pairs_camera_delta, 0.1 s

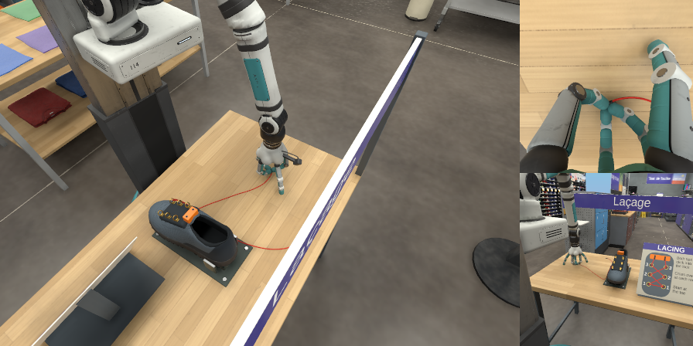R 41 -7 1060, 1 60 80, -100 4 -2, 3, tips 0 -8 133, 91 -29 144, 6 8 134, -6 8 134, -89 -30 145. Base. Camera 849, 0 -61 -80

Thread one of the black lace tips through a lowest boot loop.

position x=-1 y=+0 z=+1 rotation rx=-0.1 ry=-0.3 rz=+0.0 grip=-3 thumb thumb_x=+0 thumb_y=+5 thumb_z=-4 index index_x=-2 index_y=+0 index_z=+1 middle middle_x=-4 middle_y=-5 middle_z=-5 ring ring_x=+5 ring_y=-7 ring_z=-6 little little_x=+0 little_y=+1 little_z=+0 | base forward=+0 left=+0 turn_left=+0.0
